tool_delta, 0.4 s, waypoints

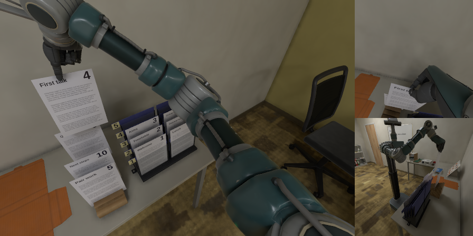R -324 226 413, -32 94 -9, -39 -4 92, 0, tips 15 42 124, 16 52 126, 6 44 63, -10 42 57, -22 41 51. Base. Camera 769, 0 69 73, 100 0 0

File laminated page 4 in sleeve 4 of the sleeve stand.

R407502462502503497500t501510497i501488496m500501500r500501499l500500500 B500500500
